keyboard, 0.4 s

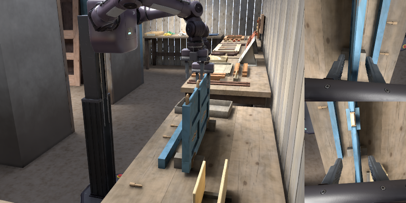R 182 294 1296, 0 100 0, 95 0 -31, 52. L 258 398 1523, 0 100 0, -95 0 31, 42. Base. Camera 692, -1 30 95, 100 3 0

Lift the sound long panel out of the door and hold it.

L> f25 x40
